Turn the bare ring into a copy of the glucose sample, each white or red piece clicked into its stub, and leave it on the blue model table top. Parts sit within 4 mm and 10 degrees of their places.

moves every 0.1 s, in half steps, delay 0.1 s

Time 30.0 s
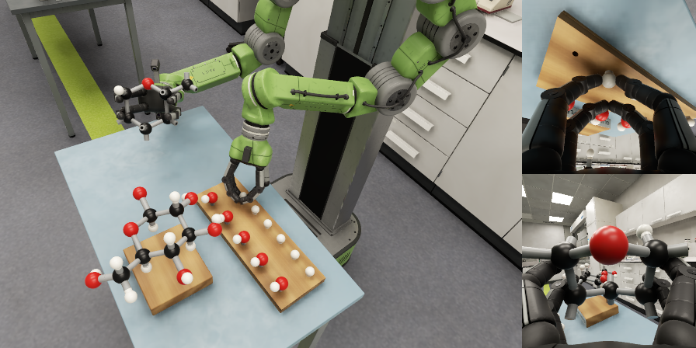C547 R449629411497458409400506500093t517443646i518552645m482554645r482450646e516634504 L505669385487591459595500470014t518514646i518485646m482494643r482506643e587618430

R497492503 L500478500500500500500
R495492504500500497500 L498462501503500500500
R495492504499500496500 L484446500507498499500
R495492504 L463434500516498497500
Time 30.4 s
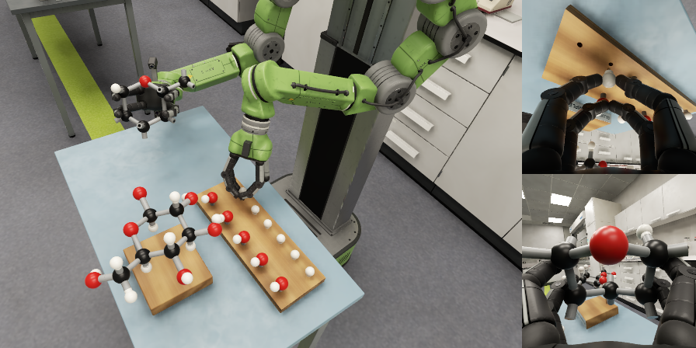C547 R447628412496459409400509500093t517443646i518552645m482554645r482450646e516634504 L504663385487591461596501470014t518514646i518485646m482494643r482506643e586617430

R494492502500502497500 L434428497526498496500
R493492504500502497500 L410430497533498495500
R494494502499500496500 L398430499540496494500
R497494503 L395432499544496493500
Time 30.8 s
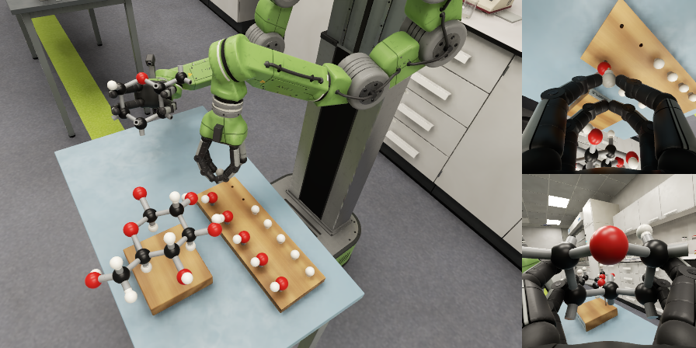C547 R446626412495458409401511501093t517443646i518552645m482554645r482450646e516634504 L488648385491598480596503473014t518514646i518485646m482494643r482506643e567611423

L398432499546498495500
Re501500502 L405434501544496496500e388412436
L410436504541496496500
R503498500 L415440506537498497500
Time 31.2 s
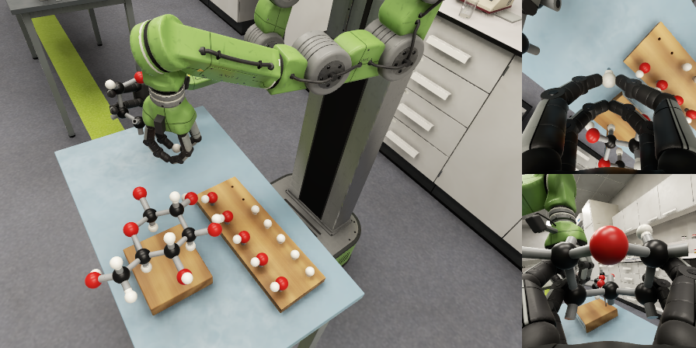C547 R445626413494458409401512501093t517443646i518552645m482554645r482450646e516634504 L465634385496599514597507478014t518514646i518485646m482494643r482506643e539593409

L416444507533498498500
L420452512526496499500
L436472518518498500500
L466504525510498502500
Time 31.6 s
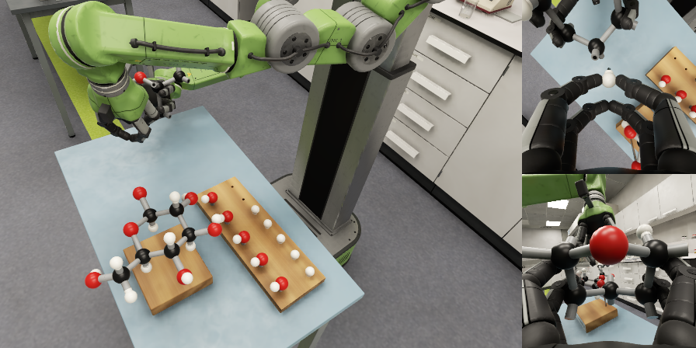C547 R445626412494458409401512501093t517443646i518552645m482554645r482450646e516634504 L447623388499593536598508481014t518514646i518485646m482494643r482506643e519576398

L490518522505498503500
hold
L503502503
hold
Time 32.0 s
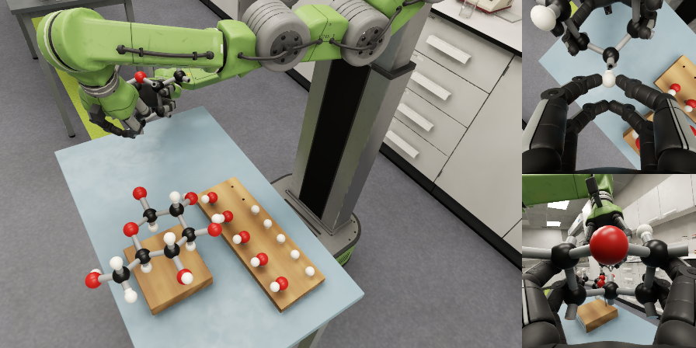C547 R445626413494458409401512501093t517443646i518552645m482554645r482450646e516634504 L444625391498592540598510482014t518514646i518485646m482494643r482506643e515575398

L503500500498500501500
L503500500
hold
hold
hold
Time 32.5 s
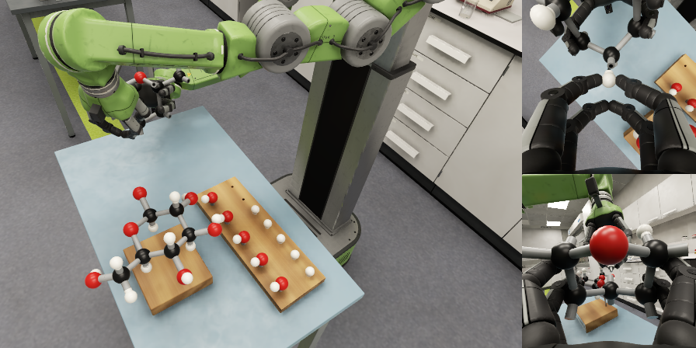C547 R445626413494458409401512501093t517443646i518552645m482554645r482450646e516634504 L444625391498592539598510482014t518514646i518485646m482494643r482506643e515576398

L506498500
hold
hold
hold
L504500505496502498500
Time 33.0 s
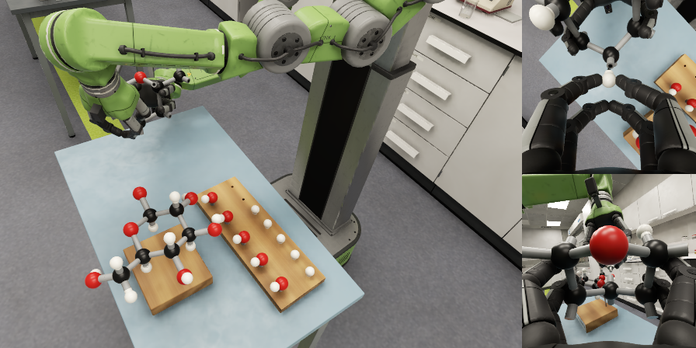C547 R445626413494458409401512501093t517443646i518552645m482554645r482450646e516634504 L444625391498592539598510482014t518514646i518485646m482494643r482506643e515576398

L507502508490504498500
L505504509
L505504509
L505506506499500498500
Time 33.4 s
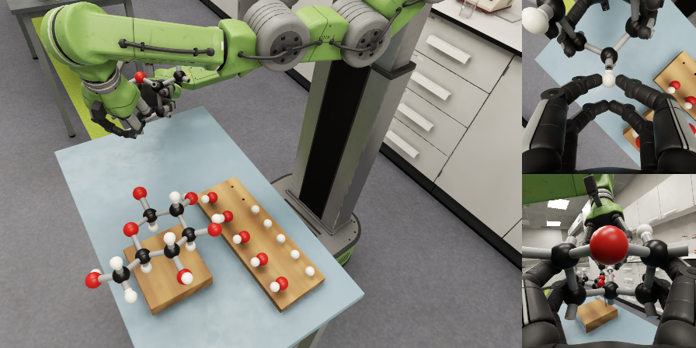C547 R445626413494458409401512501093t517443646i518552645m482554645r482450646e516634504 L444626393500594535598508480014t518514646i518485646m482494643r482506643e516577400

L505506506
L504504507
L504502507
L504500505
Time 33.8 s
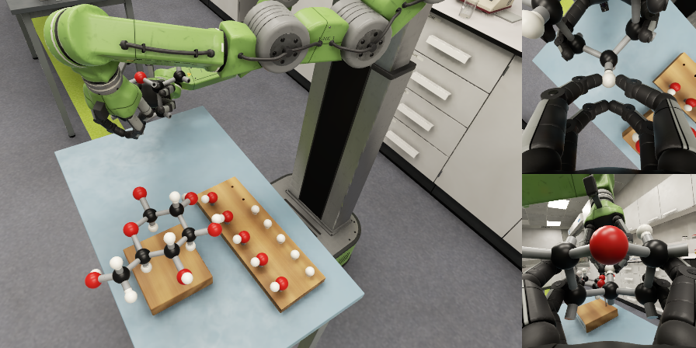C547 R445626412494458409401512501093t517443646i518552645m482554645r482450646e516634504 L445628394500594535598507480014t518514646i518485646m482494643r482506643e516577401

hold
hold
L503502503t500486495i500519493m500509496r500491496
L504504507t500477488i500532483m500522487r500478487
